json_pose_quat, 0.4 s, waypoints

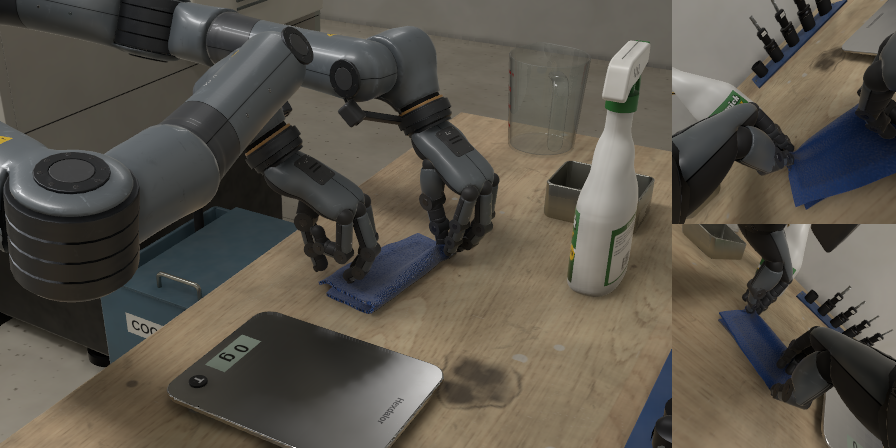R 530 -188 32, 2 -2 -100, 78 -62 3, 25, tips 17 27 124, 25 68 125, 6 68 125, -13 40 66. L 674 -165 29, -3 2 -100, -57 82 3, 0, tips 16 -38 124, 24 -54 126, 6 -55 125, -13 -48 121. Camera 323 -1056 536, 21 87 -45, 97 -24 -1
{"right": {"position": [0.530, -0.188, 0.032], "rotation": [0.014, 0.900, 0.436, 0.007], "gripper": 0.025, "thumb": [0.017, 0.027, 0.124], "index": [0.025, 0.068, 0.125], "middle": [0.006, 0.068, 0.125], "ring": [-0.013, 0.040, 0.066]}, "left": {"position": [0.674, -0.165, 0.029], "rotation": [0.012, 0.299, -0.954, -0.012], "gripper": 0.000, "thumb": [0.016, -0.038, 0.124], "index": [0.024, -0.054, 0.126], "middle": [0.006, -0.055, 0.125], "ring": [-0.013, -0.048, 0.121]}}

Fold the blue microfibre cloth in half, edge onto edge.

{"right": {"position": [0.529, -0.188, 0.027], "rotation": [0.021, 0.900, 0.436, 0.009], "gripper": 0.034, "thumb": [0.017, 0.022, 0.123], "index": [0.026, 0.072, 0.124], "middle": [0.006, 0.072, 0.124]}, "left": {"thumb": [0.023, -0.078, 0.102], "index": [0.022, -0.027, 0.112], "middle": [0.006, -0.042, 0.119], "ring": [-0.012, -0.048, 0.121]}}
